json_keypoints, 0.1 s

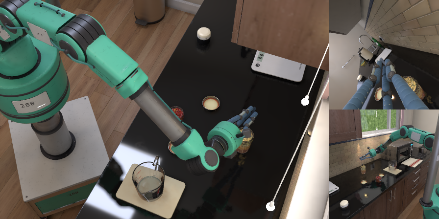R 655 737 209, -49 84 -24, 87 50 0, 13. Camera 1338 202 1430, -54 18 -82, 35 94 -3
{"arm": {"points": [713.3, 636.1, 238.7, 640.6, 728.5, 209.5, 669.1, 745.1, 209.4]}}

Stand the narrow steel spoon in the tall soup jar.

{"arm": {"points": [715.3, 634.5, 212.0, 648.2, 730.2, 183.0, 665.5, 740.2, 183.0]}}
